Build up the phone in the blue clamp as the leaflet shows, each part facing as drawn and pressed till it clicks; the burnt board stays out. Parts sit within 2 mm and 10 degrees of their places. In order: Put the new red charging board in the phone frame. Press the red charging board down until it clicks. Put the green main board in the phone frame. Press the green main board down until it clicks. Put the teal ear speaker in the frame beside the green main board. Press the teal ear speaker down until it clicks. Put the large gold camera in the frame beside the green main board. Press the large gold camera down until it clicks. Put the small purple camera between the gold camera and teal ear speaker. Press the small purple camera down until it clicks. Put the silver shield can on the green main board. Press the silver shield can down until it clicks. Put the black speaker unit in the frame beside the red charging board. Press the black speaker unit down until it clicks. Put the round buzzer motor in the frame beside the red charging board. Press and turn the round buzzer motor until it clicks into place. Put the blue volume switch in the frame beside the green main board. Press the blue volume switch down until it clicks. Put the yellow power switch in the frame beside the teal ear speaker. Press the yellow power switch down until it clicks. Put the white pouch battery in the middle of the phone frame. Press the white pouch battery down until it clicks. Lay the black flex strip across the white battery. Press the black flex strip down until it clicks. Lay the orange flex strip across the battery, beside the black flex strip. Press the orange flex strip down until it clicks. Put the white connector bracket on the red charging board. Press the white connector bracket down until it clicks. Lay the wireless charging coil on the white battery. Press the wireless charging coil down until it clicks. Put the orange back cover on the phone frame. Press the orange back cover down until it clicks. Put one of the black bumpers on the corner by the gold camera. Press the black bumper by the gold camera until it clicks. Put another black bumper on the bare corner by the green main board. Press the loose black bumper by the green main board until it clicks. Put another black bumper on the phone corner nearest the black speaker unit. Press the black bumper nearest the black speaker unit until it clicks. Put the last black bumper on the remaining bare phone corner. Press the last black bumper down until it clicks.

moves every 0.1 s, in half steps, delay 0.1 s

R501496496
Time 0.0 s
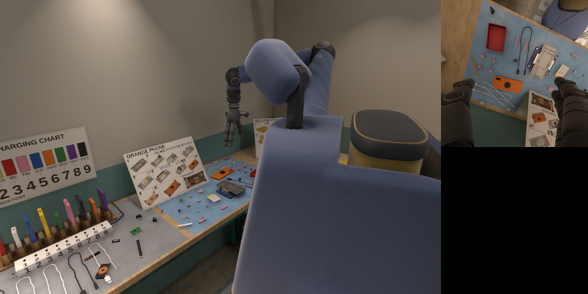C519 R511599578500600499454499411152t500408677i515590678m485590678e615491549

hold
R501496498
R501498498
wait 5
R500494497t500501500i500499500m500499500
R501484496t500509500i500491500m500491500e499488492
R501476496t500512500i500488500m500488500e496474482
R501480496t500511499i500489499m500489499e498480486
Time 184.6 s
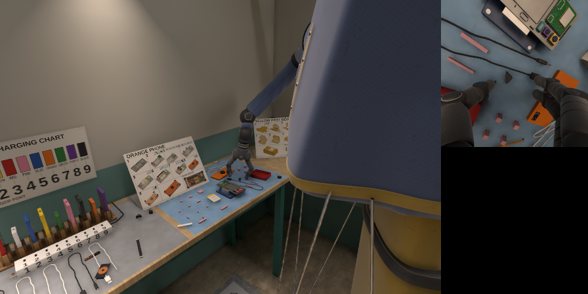C519 R515655576483599503404483522076t500449677i515548678m485548678e607494593

R503474497t500501500
R501482498
R501492498
hold
hold
hold
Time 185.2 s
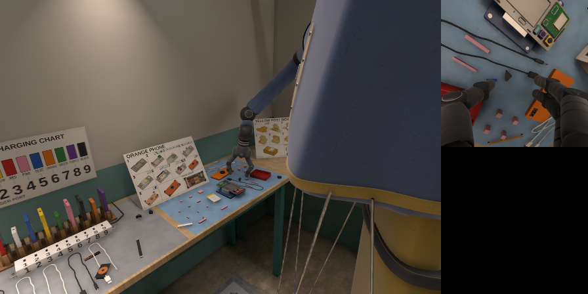C519 R515652576483598503404483522076t500450677i515548678m485548678e609493592

hold
hold
R500492497
R501488498502498501500
R504486498503490500500
R507484498507480498500
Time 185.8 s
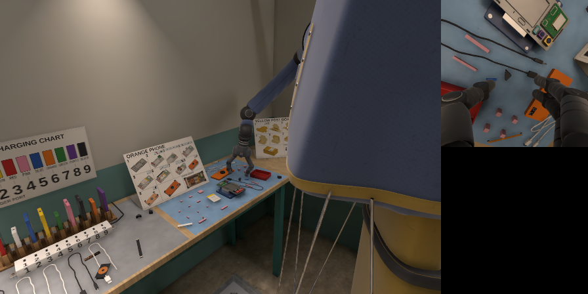C519 R515651577483598504404482519076t500450677i515548678m485548678e610492592

R511486499510468495500
R518488500512458495500
R521490503514450493500
R524492503514444491500
R523494501515442489500
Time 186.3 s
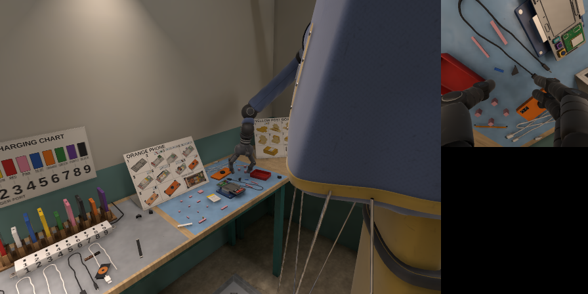C519 R519648578485599508403487480076t500450677i515548678m485548678e613491592

R523496501515442486500
R521496500513444485500
R521494500515444483500
R523494501514446481500
R521494503514446481500
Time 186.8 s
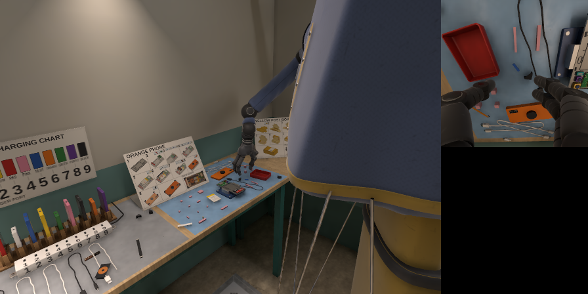C519 R525648579493599514426504433076t500450677i515548678m485548678e612492592

R521496503513446479500
R521496500513448476500e469504508
R521498500513450476500
R517500502511454478500
R517506499509466481500
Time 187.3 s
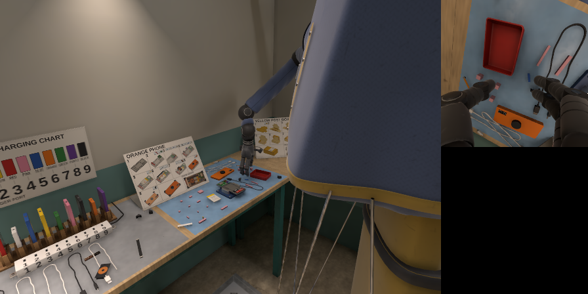C519 R531648580503597524466523409076t500450677i515548678m485548678e606493593

R510510498505476486500
R504508498502488491500
R501504498
hold
hold
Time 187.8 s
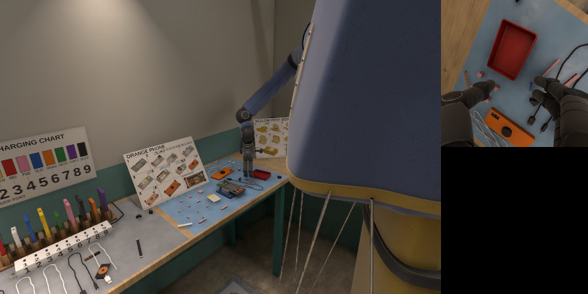C519 R532650580507596526478527406076t500450677i515548678m485548678e602495593

hold
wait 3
R502500501
R503504505
R505512512
R507516517
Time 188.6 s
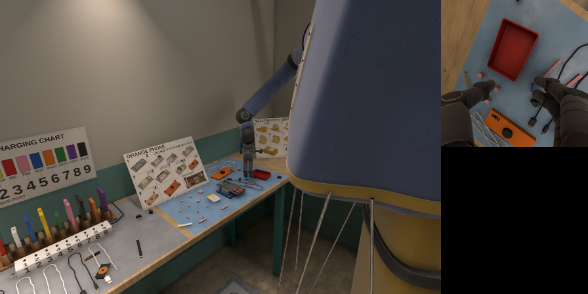C519 R532652582507596526478527406076t500450677i515548678m485548678e602495593

R504512511
R503506503
R501502498
R501502496
R500500497
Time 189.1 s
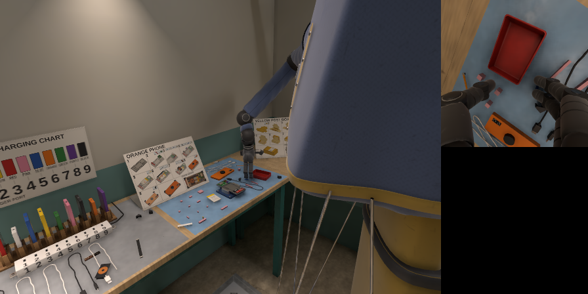C519 R533654584507596526478527406076t500450677i515548678m485548678e601496593

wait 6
R503498497
hold
R501498498
R500498497
hold
hold
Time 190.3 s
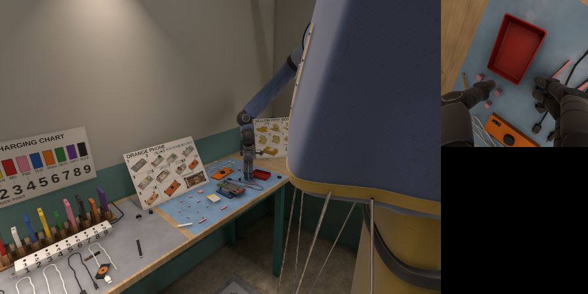C519 R533655584507596526478527406075t500450677i515548678m485548678e601496593

Rm500501501
hold
Rm500502501
hold
Rm500502500
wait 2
R501496498m500503500
R501494498500500500500
R501496498493500502500
R503500500483500504500m500499500
R503504503479500506500
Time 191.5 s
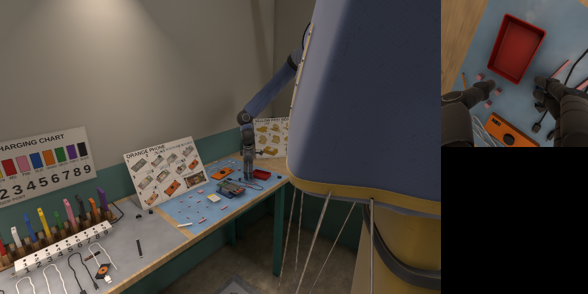C519 R533655584506597523478523405077t500450677i515548678m485550678e604495593

R502504501482500505500
R500502500489500504500
R500502497
R500500497499500502500
R500500497
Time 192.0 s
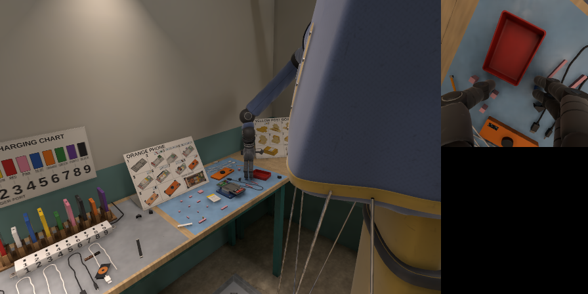C519 R533656584503599512478512403076t500450677i515548678m485548678e607494593

R501500498
hold
hold
hold
hold
hold
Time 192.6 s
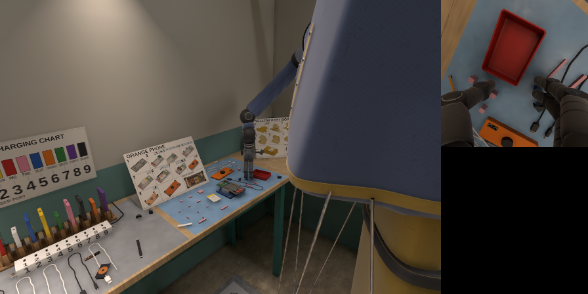C519 R533656584503599511477511403076t500450677i515548678m485548678e607494593

hold
R501498496
R501498493
Rm500501501
R501498493
hold
R501500493m500501500
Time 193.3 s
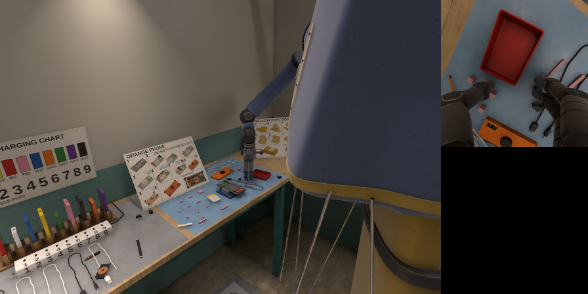C519 R533657583503599511477512403076t500450677i515548678m485549679e607494593

R500498494
R498496493
R500496494
R500496494
Rm500499500
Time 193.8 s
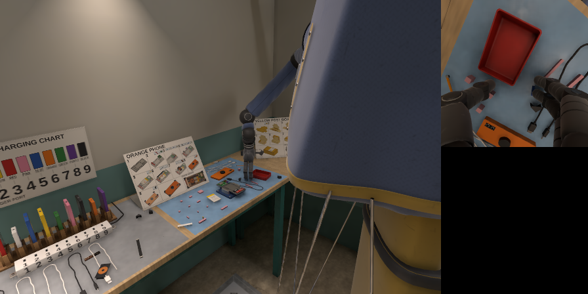C519 R532657582503599512477512403076t500450677i515548678m485549678e606494593

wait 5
R503490497t500507493i500492490m500492490
R501482496t500511487i500488484m500488484
R498474493497500500500t500513483i500488484m500488484
R495474488494500500500t500511489i500489491m500489491
R490482481493500502500t500507494i500489496m500489496
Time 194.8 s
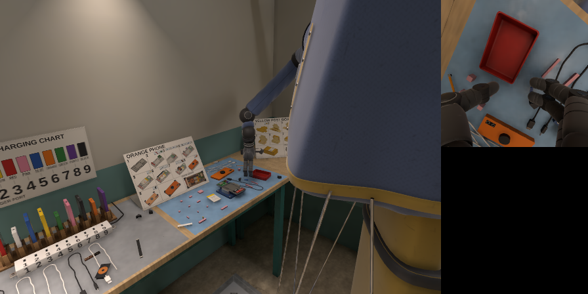C519 R532653581503599510477511403048t500463662i515534662m485534662e608493592

R484492476490502502500i500490499m500490499
R483498474490502502500t500502499i500487499m500487499
R483500474490500502500t500503500i500489500m500489500
R486502474490500502500t500506501i500495500m500495500
R487502478493500502500t500513501i500496500m500496500
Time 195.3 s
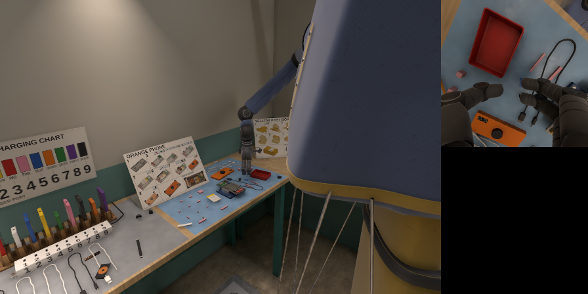C519 R528653575501600502477502403025t500470658i515518660m485518660e606494593

R493504486t500512500
R500508494499500502500t500500499m500497499
R503512497t500501499m500499500
R503512497m500499500
R500512497i500499499
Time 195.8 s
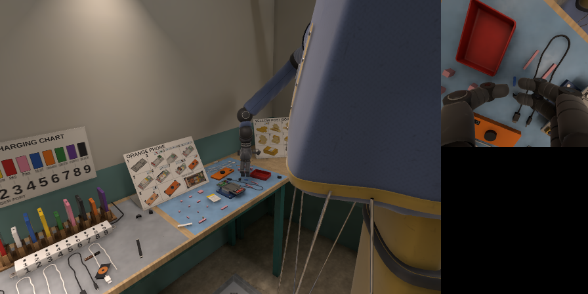C519 R526655573500600500477500403013t500479658i515515660m485515660e604495593

R501510498t500501500i500499500e485500502
R501510498t500502499m500499499e487500502
R500508497t500503500i500501500m500501500
R503506497i500501500
hold
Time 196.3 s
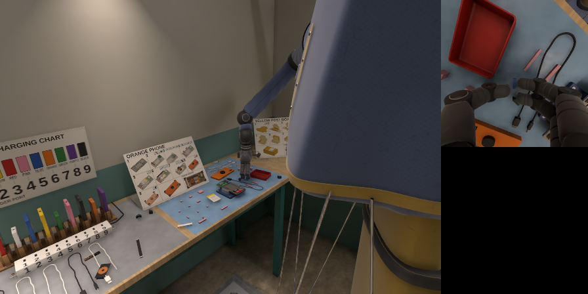C519 R526659573500600500477500403009t500483658i515515660m485514660e602495593

hold
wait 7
R501500496m500499500
R500504497t500501500i500499500
R500508497
R501508498
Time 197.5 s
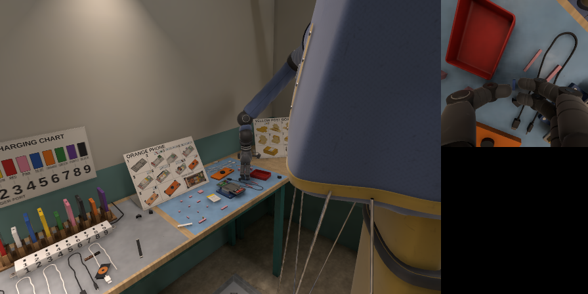C519 R526660573500600500477500403008t500484658i515515660m485514660e601496593

R501508498
R501508498t500501500m500499500
R500508497i500499500
R501508496
hold
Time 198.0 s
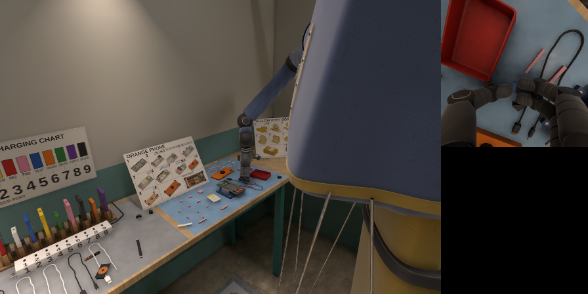C519 R526663573500600500477500403006t500485658i515514660m485514660e599497594

hold
R501496498
hold
Rt500504500i500496500m500495500
hold
Rt500504500i500496500m500495500
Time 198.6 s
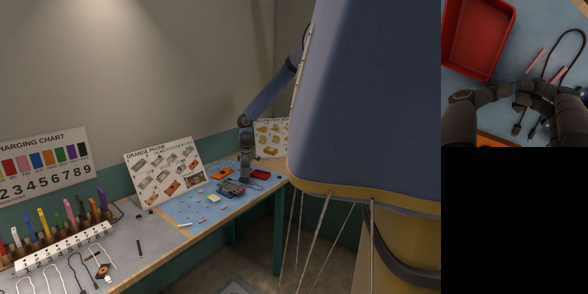C519 R526663573500600500477500403000t500488658i515511660m485510660e599497594

Rt500504500i500496500m500496500
Rt500501499i500500499m500499499
Rt500502498i500499499m500498498
hold
Rt500503498i500497499m500496498
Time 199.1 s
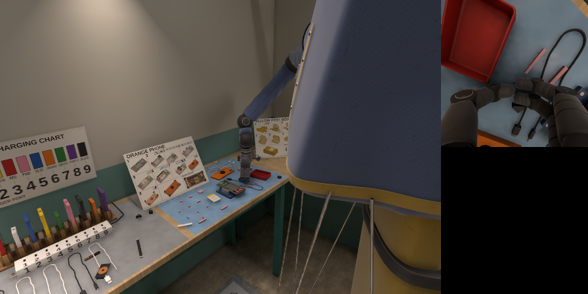C519 R526663573500600500477500403000t500488659i515510660m485510660e599497594

hold
hold
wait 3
R501480498
R502464501
R501452523500494500500
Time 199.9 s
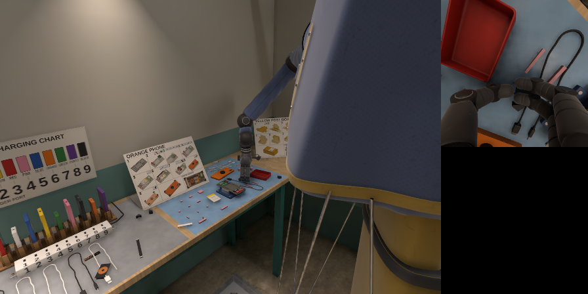C519 R526660573500600500477500403000t500488659i515510660m485510660e601496593

R500454548500486500500
R501470581500476500500
R501488602500468500500
R497496612501466498500
R499496611501466498500
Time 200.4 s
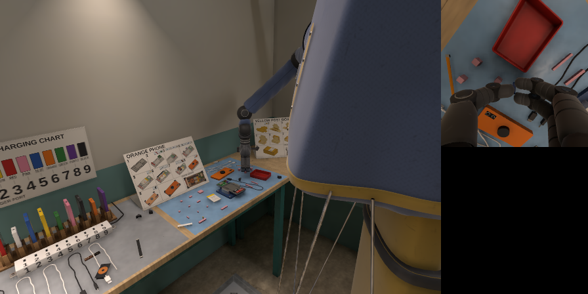C519 R526655595500600499499499400000t500488659i515510660m485510660e606493593

R499496598500472500500
R501498581502480501500e478502504
R502504555503488500500
R499506531
R504506511
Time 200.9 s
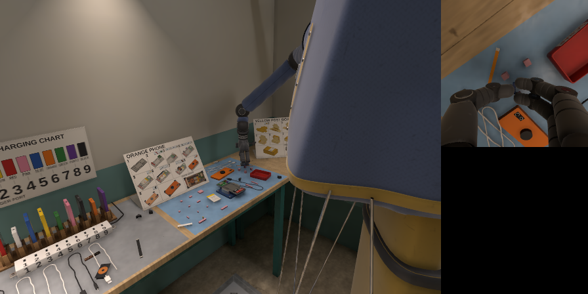C519 R526656614501600499515499401000t500488659i515510660m485510660e603493593

hold
hold
hold
hold
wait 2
R503498503
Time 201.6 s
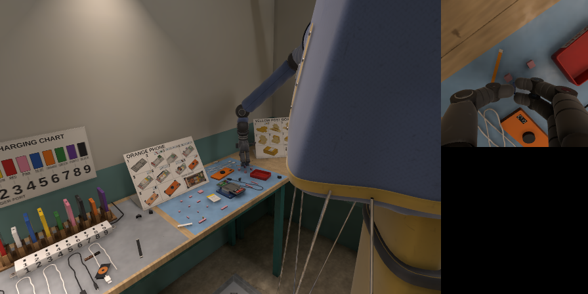C519 R526656614501600500515500401000t500488659i515510660m485510660e602494593

R506500505
R512504513
R515506519
R514506515
R506504505
